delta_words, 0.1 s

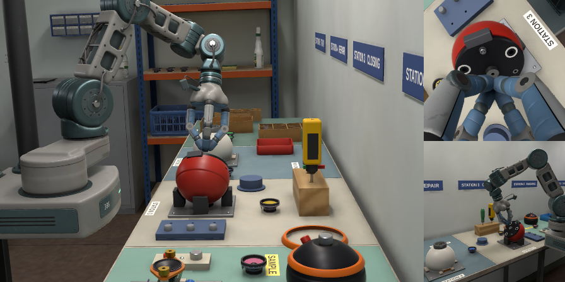R -27 312 1477, -10 90 -43, -7 43 90, 5, tips 0 -12 158, 10 0 158, 0 12 159, -10 0 158. Base. Camera 467, -1 20 98, 100 4 0

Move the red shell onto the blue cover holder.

R left 3 near 1 tipnear 3 ccw 7 tipleft 3 close 5t500503498i495500497m500493496r506500497 B500500500
